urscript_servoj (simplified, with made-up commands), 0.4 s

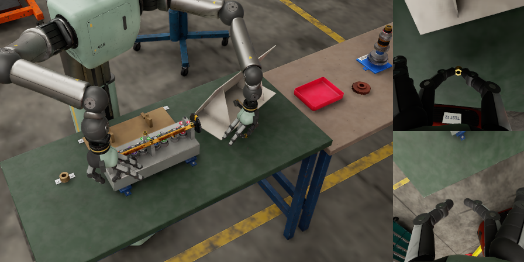R joints 127 46 -131 88 -77 25 71, 576 -374 320, 1 1 -100, 58 81 1, 20, tips 0 -19 145, 23 103 129, 0 18 147, -23 103 129. L joints 84 38 -112 72 -61 5 22, 599 301 42, 0 -5 -100, 25 97 -5, 8, tips 0 14 144, 23 -97 134, 0 -13 146, -23 -97 134. Torso joints 857. Base. Camera 1395 -800 1438, -49 49 -72, 71 70 0
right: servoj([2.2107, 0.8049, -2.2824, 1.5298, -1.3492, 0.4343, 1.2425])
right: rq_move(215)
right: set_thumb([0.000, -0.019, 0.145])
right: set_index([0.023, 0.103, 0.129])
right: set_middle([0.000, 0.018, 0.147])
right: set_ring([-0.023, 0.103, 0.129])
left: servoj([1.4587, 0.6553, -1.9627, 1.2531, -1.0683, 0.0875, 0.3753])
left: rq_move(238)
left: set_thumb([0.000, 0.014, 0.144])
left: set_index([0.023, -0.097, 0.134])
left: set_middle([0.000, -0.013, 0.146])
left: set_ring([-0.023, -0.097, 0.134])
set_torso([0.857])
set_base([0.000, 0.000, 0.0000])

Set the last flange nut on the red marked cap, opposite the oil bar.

right: servoj([2.2127, 0.8040, -2.2823, 1.5282, -1.3513, 0.4363, 1.2412])
right: rq_move(214)
right: set_thumb([0.000, -0.019, 0.144])
right: set_middle([0.000, 0.019, 0.147])
left: servoj([1.5376, 0.5829, -1.8402, 1.4056, -1.2253, 0.0385, 0.9022])
left: rq_move(255)
left: set_thumb([0.000, 0.001, 0.140])
left: set_index([0.023, -0.086, 0.141])
left: set_middle([0.000, 0.006, 0.138])
left: set_ring([-0.023, -0.086, 0.141])
set_torso([0.856])
set_base([0.000, 0.000, 0.0002])
